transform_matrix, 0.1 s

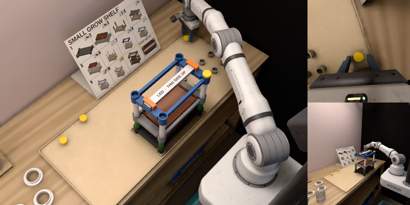R 715 -368 38, 0 0 -100, 97 -26 0, 50. Base. Camera -27 625 1286, 39 -40 -83, -71 -70 0
matrix: 0.255 0.967 0.001 0.715 0.967 -0.255 0.004 -0.368 0.004 0.000 -1.000 0.038; gripper: 0.050
base: 0.000 0.000 0.000

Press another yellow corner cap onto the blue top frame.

matrix: 0.255 0.967 0.001 0.715 0.967 -0.255 0.006 -0.367 0.006 0.000 -1.000 0.032
